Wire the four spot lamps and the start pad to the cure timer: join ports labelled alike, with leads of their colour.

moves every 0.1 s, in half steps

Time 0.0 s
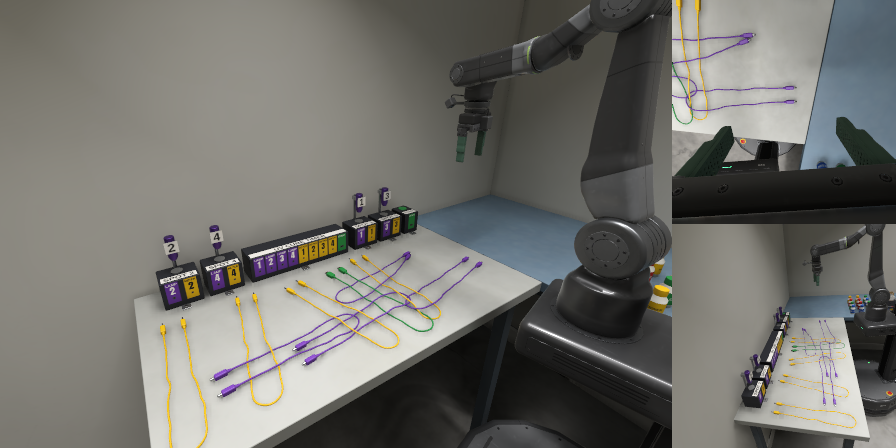C524 R599562500500600500572500570110e626475416

R501498497
B501503499
B502511496
B504521492
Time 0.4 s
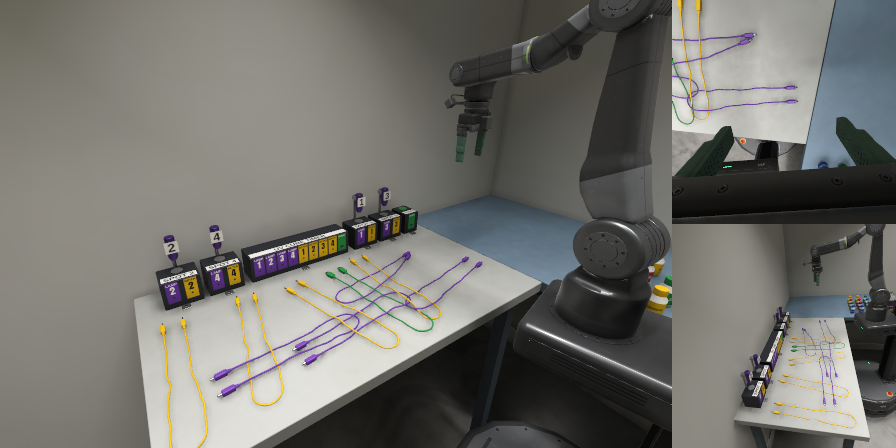C524 R597562499500600500572500569110e624475415

B506532489
B509541486
R497500497 B511549482
B512555480
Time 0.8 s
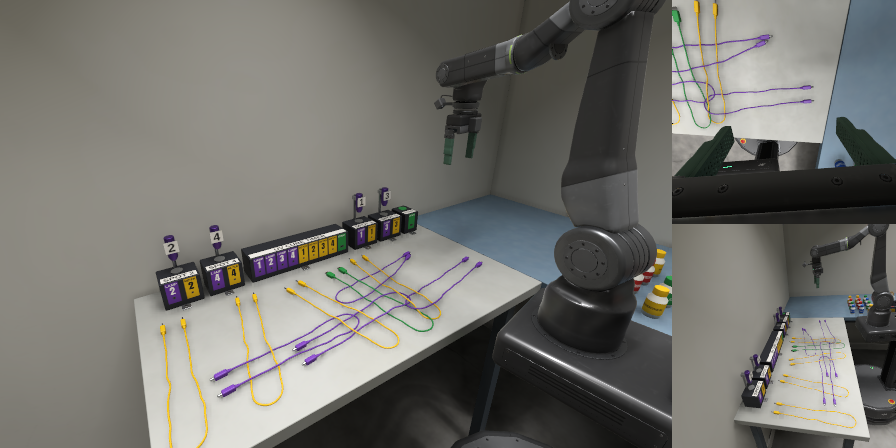C524 R586562491500600500576500565110e611475407

B512560478
B513563477
B514564477
B514563477
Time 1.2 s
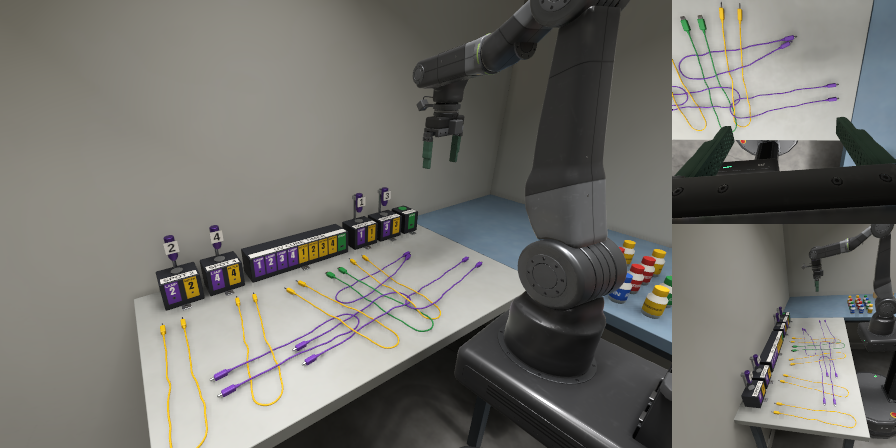C524 R569562480500600500580500560110e588475395

B513560478
B512557479
B511551481
B509544484
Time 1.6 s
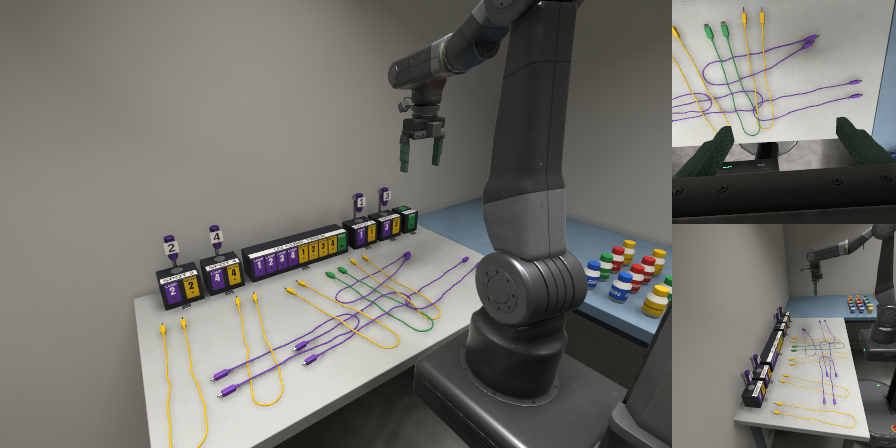C524 R553562472500600500584500555110e567475385

B507535488
B506526491
B504516494
hold
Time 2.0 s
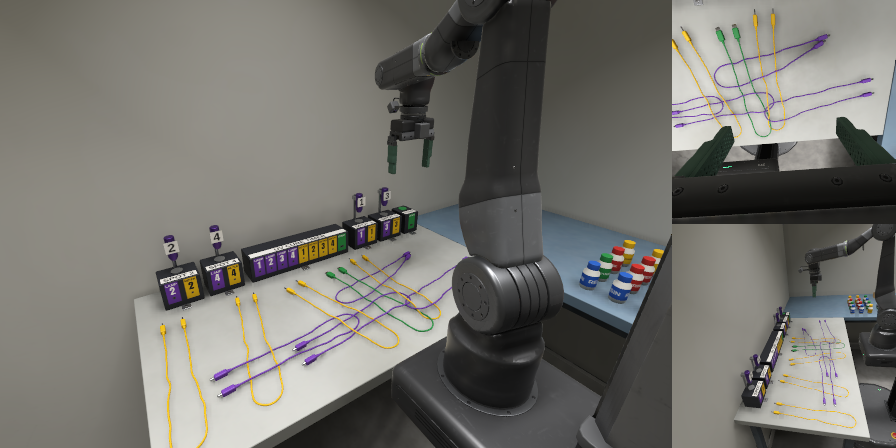C524 R546562469500600500585500553110e556475381

hold
R503502501500500500460 B500500500
R491520506500500500460
R478544511503500501460
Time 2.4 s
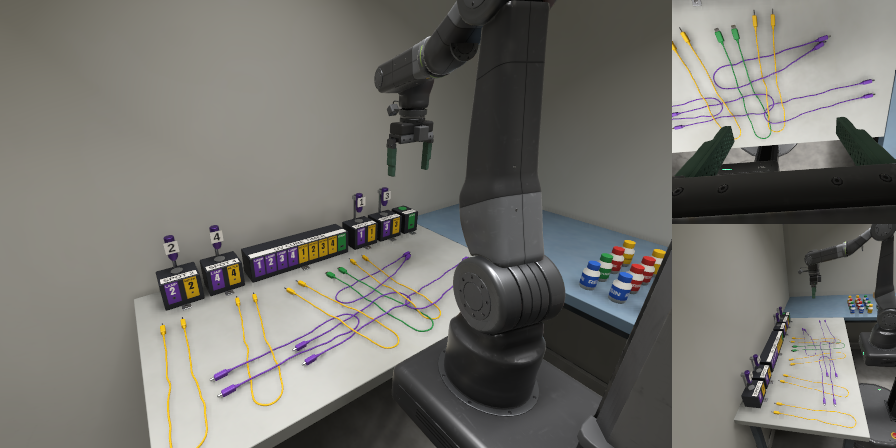C524 R546565470500600500585500553110e556476383

R468570522503502503500
R461590526506502504460
R456600530508502503460
R454602531508502503461
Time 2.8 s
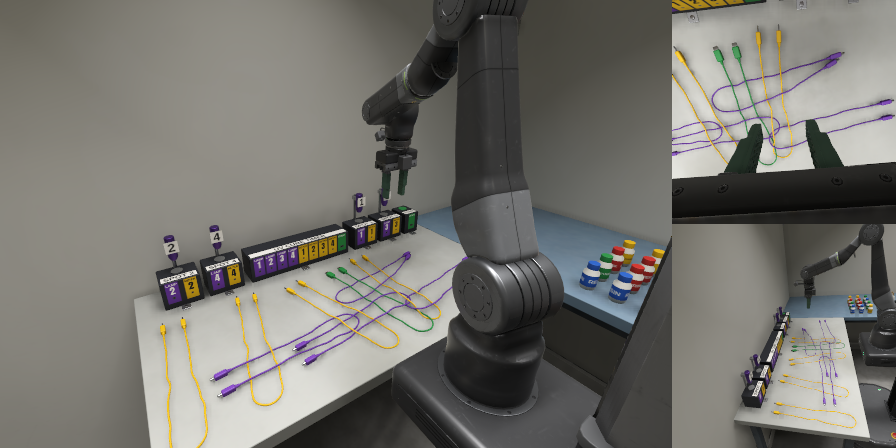C524 R537585477498600504586500551035e550479393

R455602533509502505500
R457602532509502505500
R454600531509502505500
R452600532509502507500
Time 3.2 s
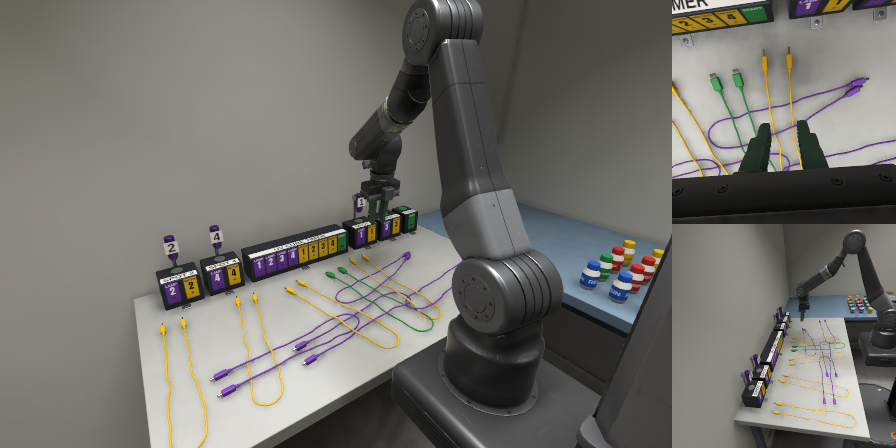C524 R527608484494599510587500550027e542487408

R453598534509502507500
R453598534509502505500
R451594534508502503500
R453588534508502503500
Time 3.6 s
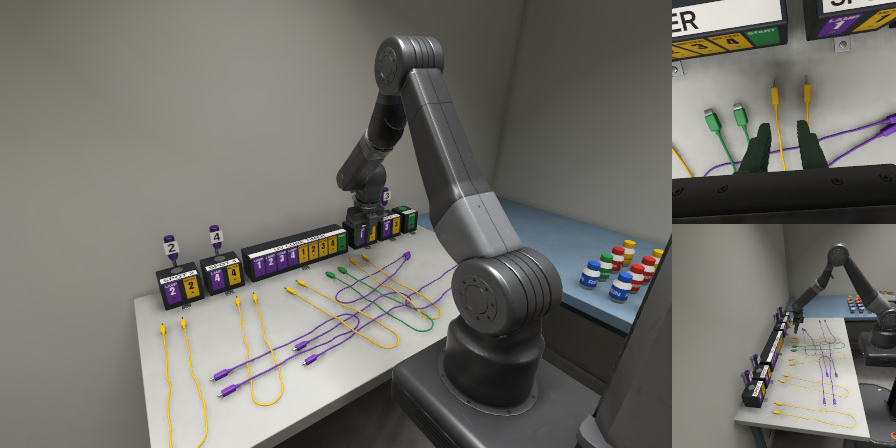C524 R516630492491598515587500549027e532499423

R464568527
R475546519
R486520508503500501500
hold
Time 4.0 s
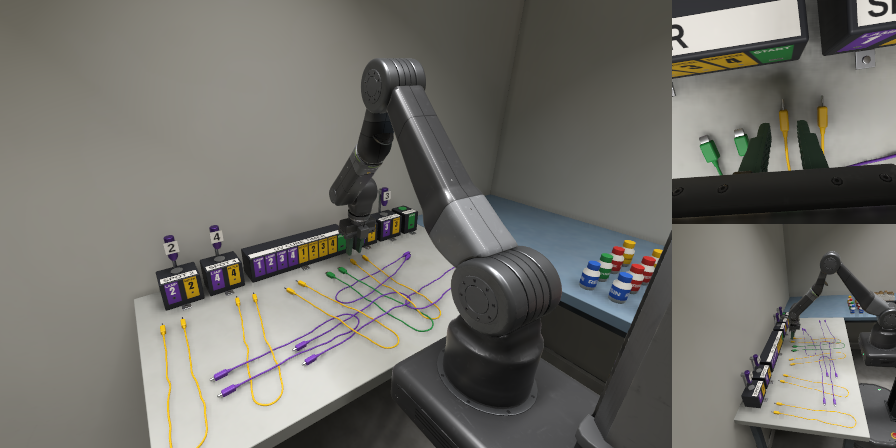C524 R511639496491598517588500548027e527508429

hold
R502498499
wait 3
R501498497
hold
hold
R501516497
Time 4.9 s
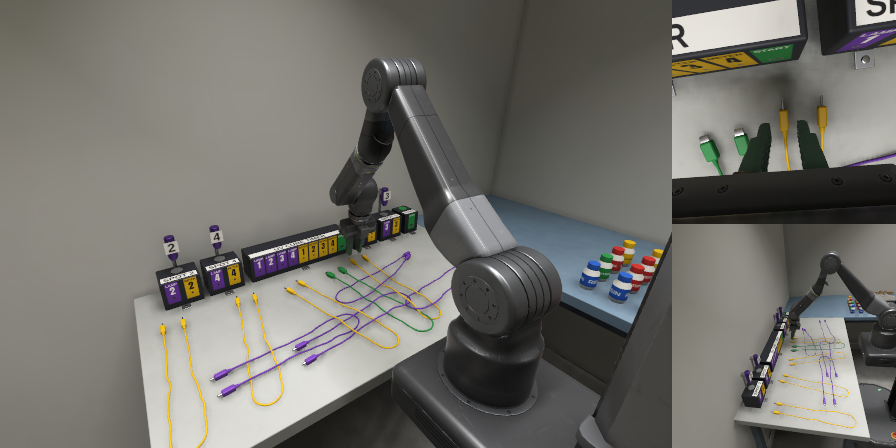C524 R511639496490598517588500548027e527508429

R501534497500502500500
R499536498
R500528500
R501522497
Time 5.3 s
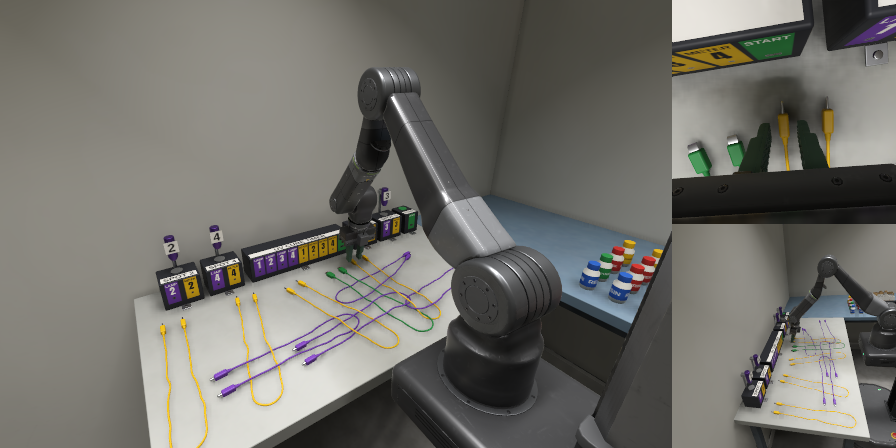C524 R511645496491598517588500547027e525512433

R501516497
R501508497
hold
hold
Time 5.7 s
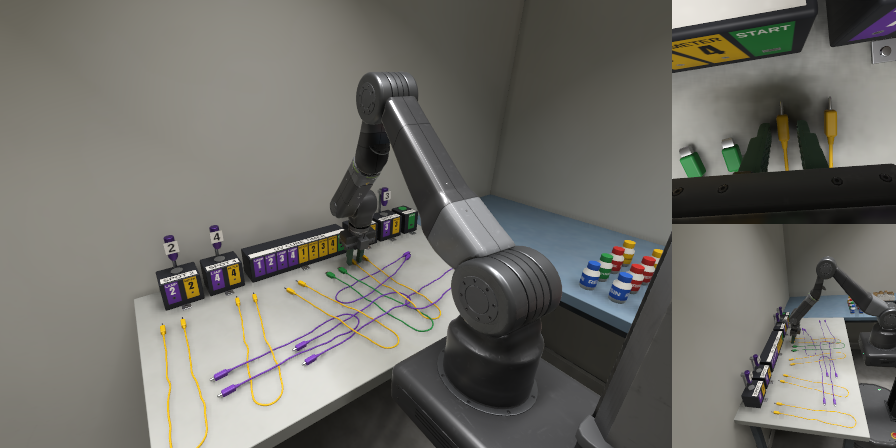C524 R511649495491598517588500547027e524514434

R500498500501500502473
hold
R501498497500500500500
hold
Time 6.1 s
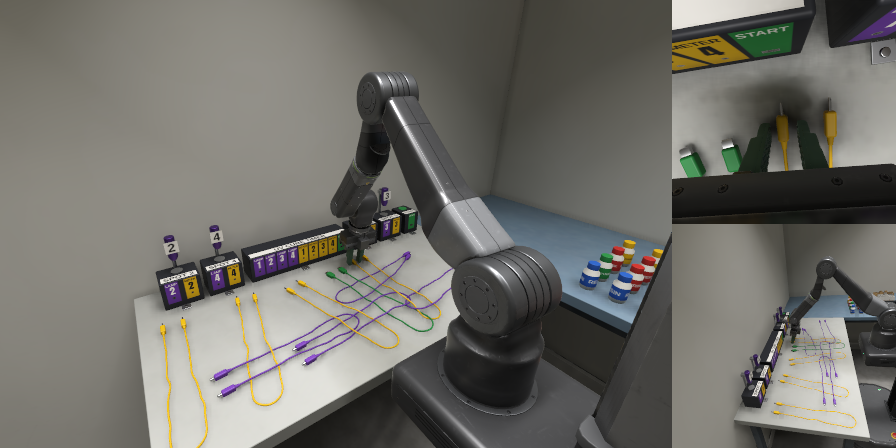C524 R511649496490598517588501547027e525514434

hold
hold
hold
hold
R492478497
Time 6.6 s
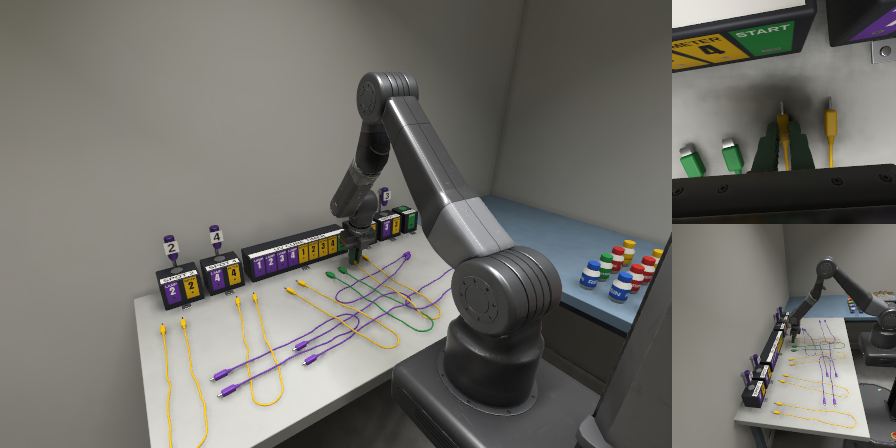C524 R511648495490598517588500547010e525514434

R484456491
R469442482500498500500
R455442473500496500500
R441454465500496500500
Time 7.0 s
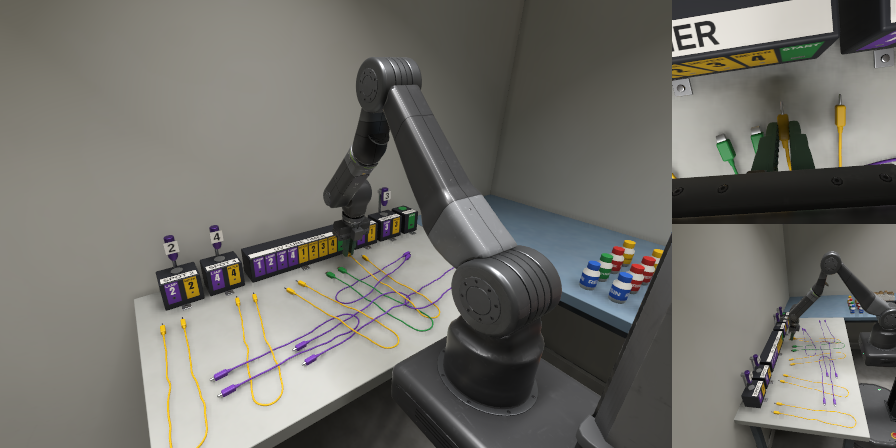C524 R505638492490598517587500549010e524507426

R432472458500496500500
R420488450500494500500
R413498449500494500500
R421512463
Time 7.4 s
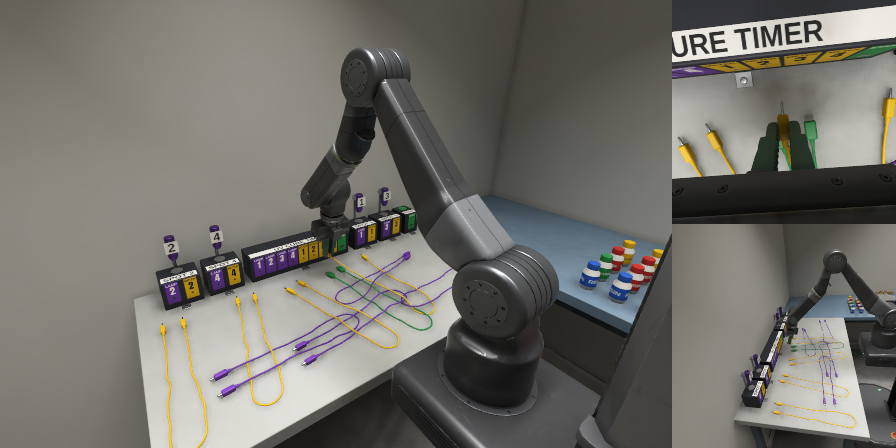C524 R490634483490598517586500552010e515504418

R436524480501498502500
R456530498501498502500
R473530509
R488518507
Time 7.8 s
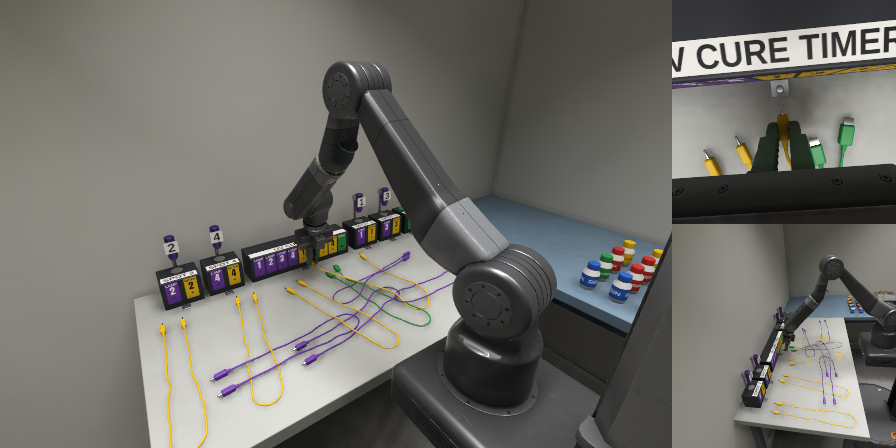C524 R476641481490598517585500553010e508510419

hold
hold
R502498499
R501498502
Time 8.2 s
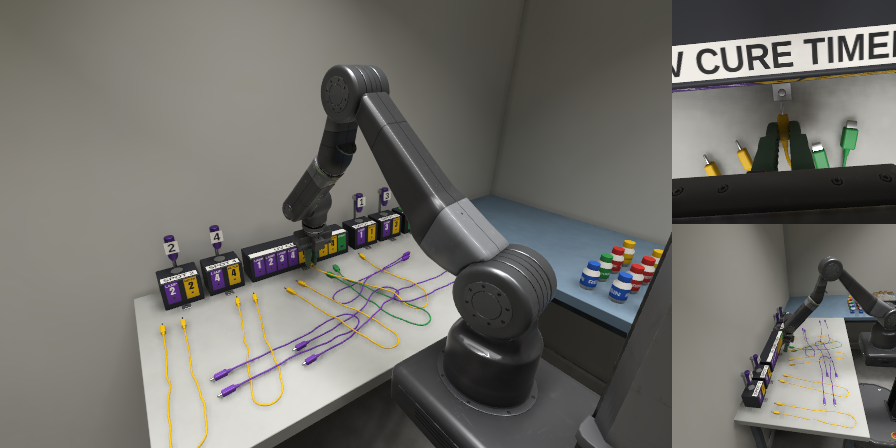C524 R476641481489598517585500553010e507511419

R496500510
R490500517
R487500522
R489498522
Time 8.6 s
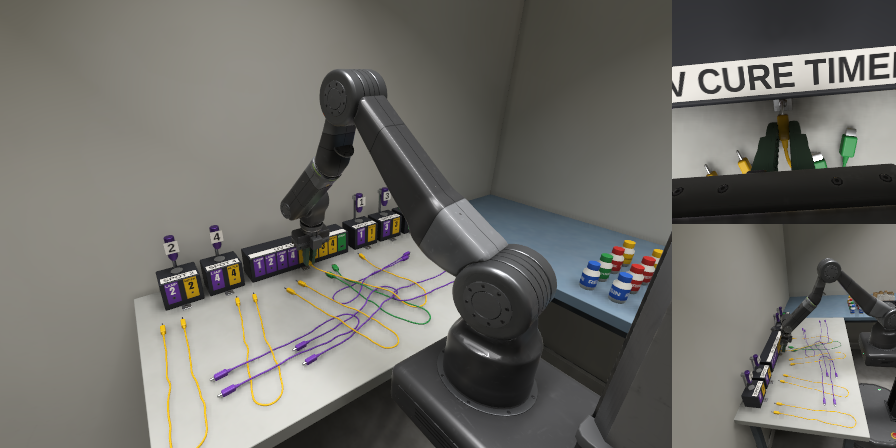C524 R474642485489598517585500553010e506513421

R488498520
R488498520
R488498520
R487498522
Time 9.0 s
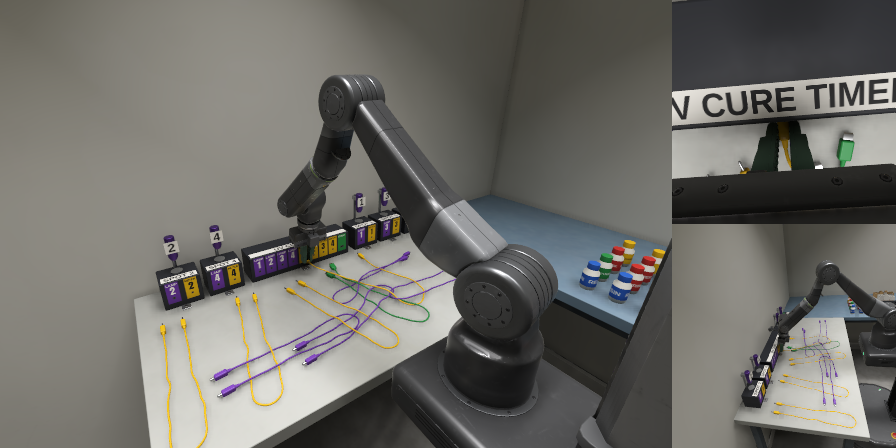C524 R472641487490598516585500553010e506515423

hold
hold
hold
R498498505
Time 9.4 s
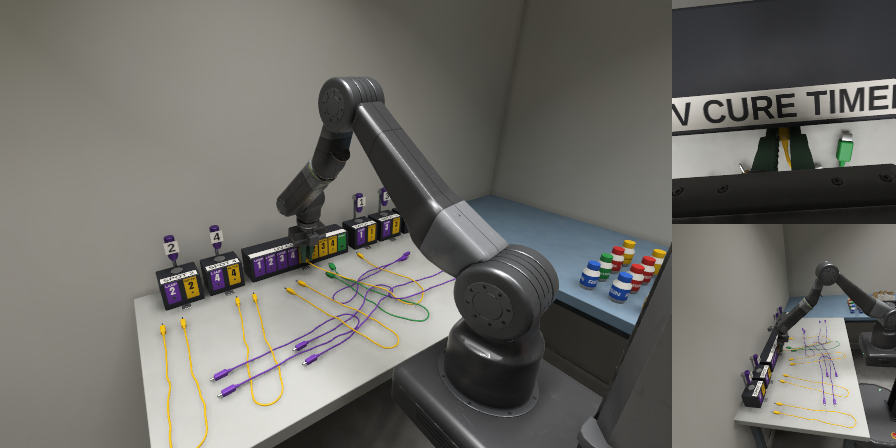C524 R472641488490598515585500553010e505516423

R505498496
R504498494
hold
hold
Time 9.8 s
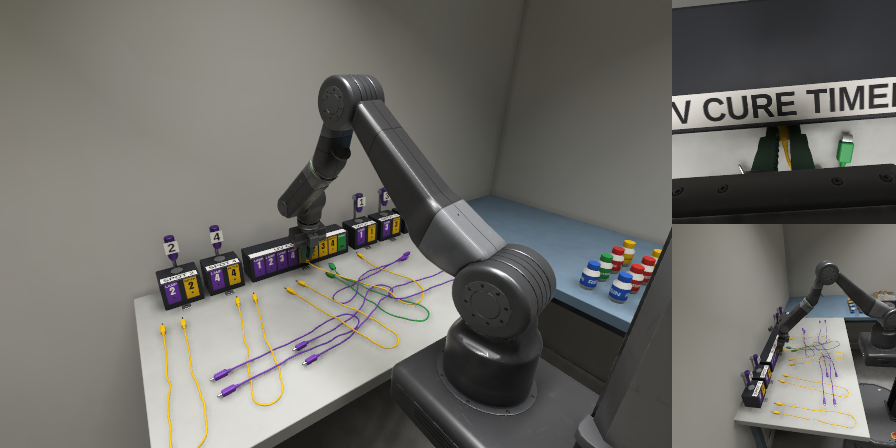C524 R472642488489598517585500553010e506515422

R505498496500500500516
hold
hold
hold
hold
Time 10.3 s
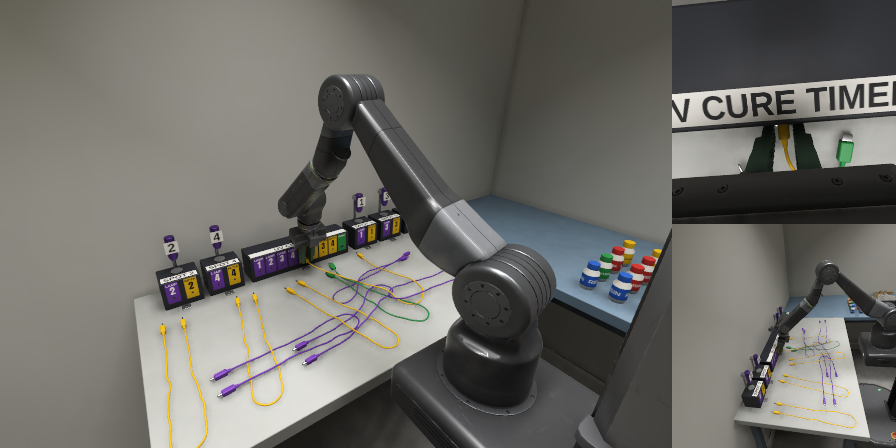C524 R472642488489598518585500553027e506515422

hold
R504496499
R510482494
R520466492
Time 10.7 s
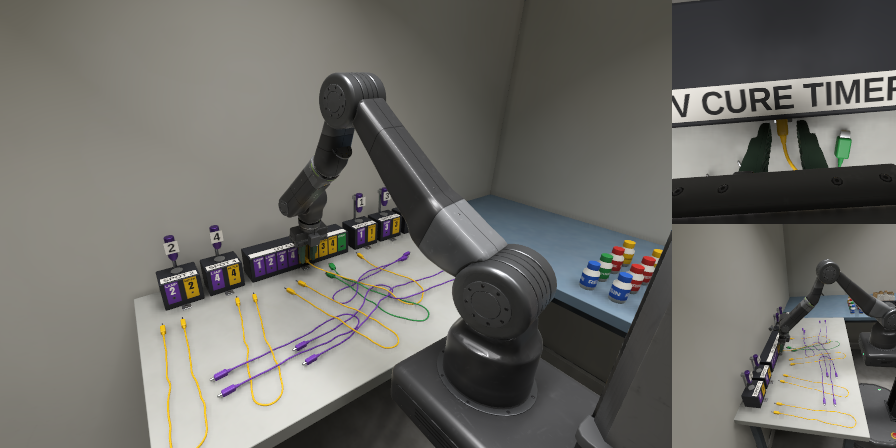C524 R473640487489598517585500553026e507513421

R543464500
R565472511500502500500
R581486526500504500500
R592498537500506500500
